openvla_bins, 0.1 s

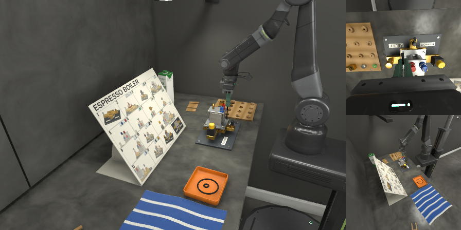R 275 -57 1182, 3 89 46, -35 44 -83, 4. Base. Camera 664, -4 -88 -46

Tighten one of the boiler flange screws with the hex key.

128 127 127 127 99 113 0 128 128 128
